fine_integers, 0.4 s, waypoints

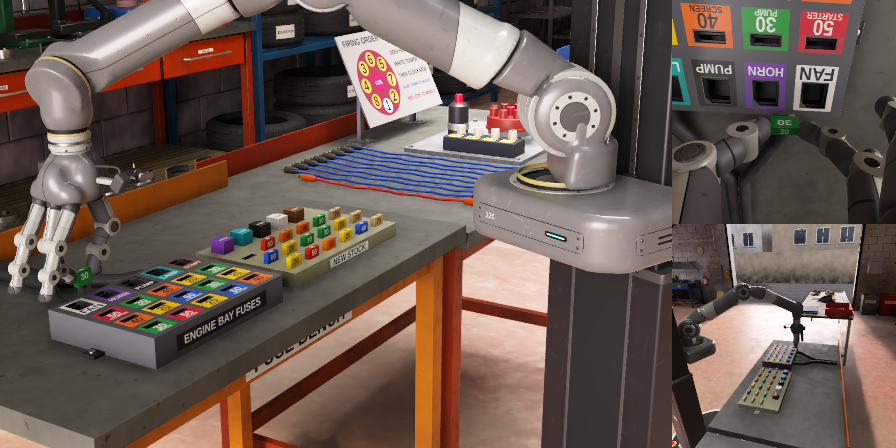R 631 -414 67, 0 0 -100, 93 38 0, 25, tips 0 -25 176, 30 95 176, 0 24 178, -30 97 176. Base. Camera 1146 988 563, -55 -78 -29, -82 58 -2
63076,-41439,6660,-17551,-26051,32,2500,0,-2473,17571,3034,9509,17635,0,2357,17753,-3034,9694,17580,0,0,0

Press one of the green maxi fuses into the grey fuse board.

62710,-39888,7909,-17314,-25717,-577,1044,0,-1574,17283,3034,9473,17651,0,902,17261,-3034,9729,17561,1,0,-4
